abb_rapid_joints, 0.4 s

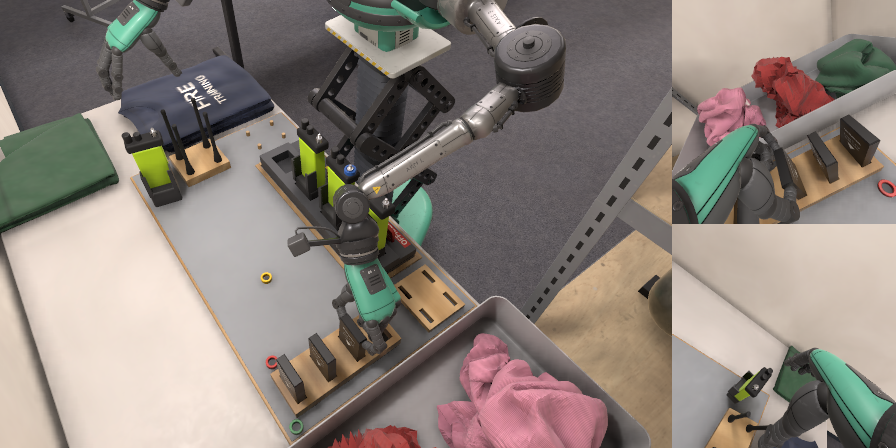R joints 96 18 -80 86 -123 86 -114, 573 21 285, 0 0 -100, 100 0 0, 96, tips 15 -12 123, 21 106 124, 4 106 125, -13 107 122, -28 104 102. L joints 95 77 -113 87 49 -68 123, 495 578 89, 26 0 -97, 1 -100 1, 31, tips 15 -15 111, 16 -77 109, 7 -44 71, -10 -40 64, -21 -39 57. Torso joints 289. Base. Camera 698 825 786, -35 -51 -79, -82 57 0
T_ROB_R: MoveAbsJ [96.0,17.8,-80.2,85.6,-123.4,85.5,-113.8], vmax, fine, tool0;
T_ROB_R: g_MoveTo 96.0;
T_ROB_R: Set_thumb [14.9,-12.0,123.1];
T_ROB_R: Set_index [21.1,105.6,124.2];
T_ROB_R: Set_middle [3.9,106.3,125.3];
T_ROB_R: Set_ring [-12.6,106.7,121.6];
T_ROB_R: Set_little [-28.2,104.4,102.2];
T_ROB_L: MoveAbsJ [95.0,76.8,-112.9,87.4,48.6,-67.6,123.0], vmax, fine, tool0;
T_ROB_L: g_MoveTo 30.7;
T_ROB_L: Set_thumb [15.1,-15.0,110.9];
T_ROB_L: Set_index [15.7,-77.4,108.8];
T_ROB_L: Set_middle [6.6,-44.0,71.2];
T_ROB_L: Set_ring [-9.9,-40.3,63.5];
T_ROB_L: Set_little [-21.3,-39.1,57.2];
Set_torso [288.7];
Set_base [0.0,0.0,0.0];

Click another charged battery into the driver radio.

T_ROB_R: MoveAbsJ [96.0,17.8,-80.2,85.8,-123.4,85.5,-113.7], vmax, fine, tool0;
T_ROB_L: MoveAbsJ [95.7,77.4,-112.3,88.1,48.8,-68.6,122.2], vmax, fine, tool0;
T_ROB_L: g_MoveTo 15.7;
T_ROB_L: Set_thumb [18.1,-44.0,100.9];
T_ROB_L: Set_index [20.7,-51.4,97.8];
T_ROB_L: Set_middle [6.6,-44.0,66.5];
T_ROB_L: Set_ring [-9.8,-40.2,58.9];
T_ROB_L: Set_little [-20.8,-39.2,53.8];
Set_base [-0.1,0.0,0.0];
